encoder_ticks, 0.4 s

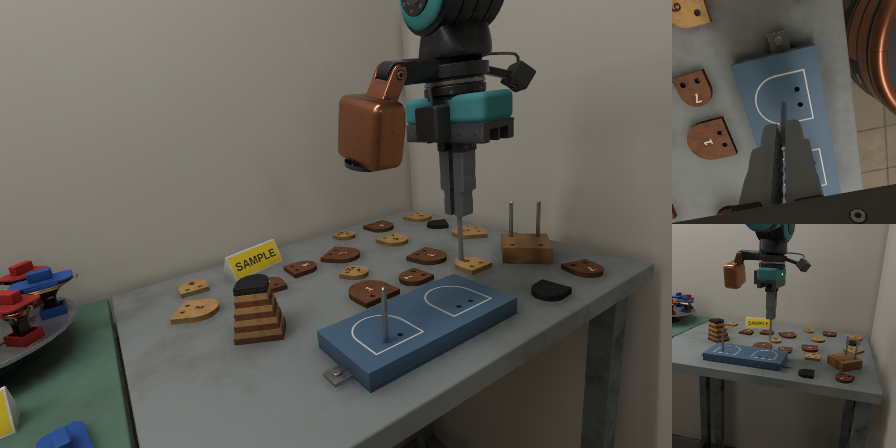R joints -18 -9 111 0 78 -97, 534 154 140, 0 -1 -100, -90 -43 0, 4. Camera 93 328 263, 96 -7 -28, -10 -99 -11
1841,1943,3313,2043,2934,939,4

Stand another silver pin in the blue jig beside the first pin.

1706,1929,3364,2050,2898,1073,0
